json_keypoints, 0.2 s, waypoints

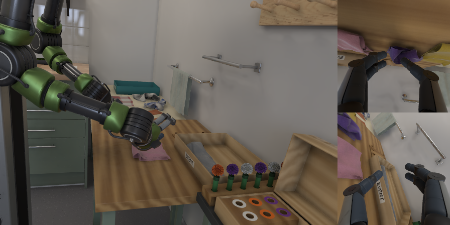R 418 -82 145, 66 75 -6, 34 -24 91, 49, tips 0 -33 145, 12 33 146, -12 32 146. L 336 187 56, 72 0 -70, -5 100 -5, 30, tips 0 24 145, 12 -23 146, -12 -23 147. Camera 199 -919 455, 25 93 -28, 97 -23 10
{"right": {"points": [338.9, -171.4, 151.5, 406.6, -73.6, 113.8, 430.2, -89.9, 176.0], "thumb": [0.0, -33.1, 144.9], "index": [11.5, 32.7, 146.3], "middle": [-11.5, 32.3, 146.4]}, "left": {"points": [250.0, 186.9, 140.1, 334.6, 211.9, 55.0, 337.1, 162.2, 57.5], "thumb": [0.0, 23.8, 145.5], "index": [11.5, -23.0, 146.5], "middle": [-11.5, -23.3, 146.5]}}

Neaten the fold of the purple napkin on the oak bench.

{"right": {"points": [339.0, -171.4, 151.5, 406.6, -73.5, 113.5, 430.4, -89.9, 176.1], "thumb": [0.0, -33.4, 144.9], "index": [11.5, 33.0, 146.3], "middle": [-11.5, 32.6, 146.5]}, "left": {"points": [253.6, 187.0, 136.8, 338.1, 212.0, 51.7, 340.7, 162.2, 54.2], "thumb": [0.0, 23.5, 145.6], "index": [11.5, -22.9, 146.5], "middle": [-11.5, -24.0, 146.6]}}
